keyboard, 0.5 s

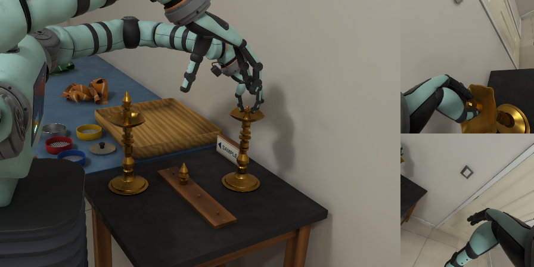R 38 211 663, 0 100 0, 98 0 18, 81, tips 13 -10 103, 18 89 104, 3 90 105. L 157 459 1237, 1 100 0, -100 1 5, 17, tips 12 -22 104, 18 -51 105, 3 -52 105. Base. Camera 701, 2 40 92, 100 -5 0

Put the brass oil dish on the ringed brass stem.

L> f2 s1 e11 x15
